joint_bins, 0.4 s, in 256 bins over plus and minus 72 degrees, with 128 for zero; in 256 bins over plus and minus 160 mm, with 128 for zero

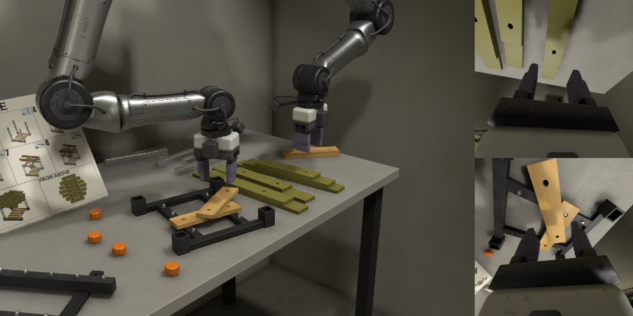R joints 4 29 -84 117 5 -89 134, 108 -65 839, 3 -1 -100, 76 65 2, 56. L joints -20 53 -60 128 4 -72 94, 65 233 854, 0 0 -100, -38 93 0, 52. Torso joints 536. Base. Camera 1157 -610 1317, -81 47 -35, 50 87 -1

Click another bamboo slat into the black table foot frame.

128 128 128 126 128 130 128 152 128 128 128 128 128 128 128 141 128 128 128 128
